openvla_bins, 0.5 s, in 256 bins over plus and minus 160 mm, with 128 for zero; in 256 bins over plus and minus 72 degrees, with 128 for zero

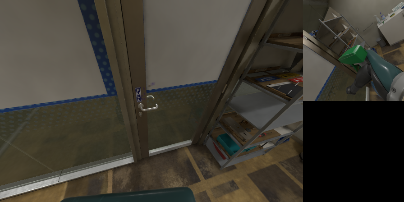R 472 243 176, -16 -51 84, 99 -11 12, 57, tips 5 -13 120, 21 60 125, 4 59 125, -9 19 69, -20 23 88. Base. Head 86 39. Camera 884, 0 -78 -63

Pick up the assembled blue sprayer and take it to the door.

129 128 128 128 128 128 152 128 128 128 128 128 128 128 128 128 128 128 128 128 128 128 126 133 129 128 128
